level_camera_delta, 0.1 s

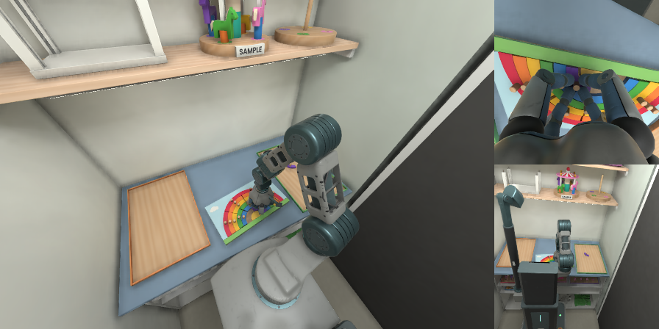R 64 750 416, 0 100 1, -100 0 -2, 16, tips 0 -19 157, 18 0 158, 0 16 157, -17 0 157. Base. Camera 787, 0 73 69, 100 0 0

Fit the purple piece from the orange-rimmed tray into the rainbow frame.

R500500500500500500511t500497500i505500500m500508500r492500500 B500500500
